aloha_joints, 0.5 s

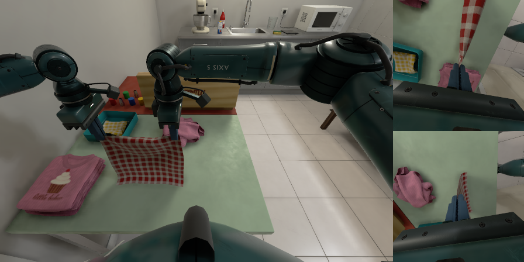R joints 102 3 -96 82 -77 86 -12, 436 65 1030, 0 1 -100, -100 1 0, 2. L joints 99 61 -93 108 96 -93 -43, 436 286 1029, 1 0 -100, -100 0 -1, 2. Torso joints 416. Base. Head 0 43. Camera 112 0 1349, 73 0 -68, 0 -100 0
[1.736, 1.069, -1.627, 1.884, 1.670, -1.622, -0.759, 0.02, 1.780, 0.054, -1.680, 1.430, -1.344, 1.494, -0.208, 0.02, 0.416, 0.000, 0.000, 0.000, -0.001, 0.752]

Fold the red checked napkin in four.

[1.819, 0.921, -1.622, 1.858, 1.755, -1.662, -0.631, 0.03, 1.840, 0.209, -1.643, 1.537, -1.301, 1.562, -0.255, 0.03, 0.414, 0.000, 0.000, 0.000, -0.001, 0.752]
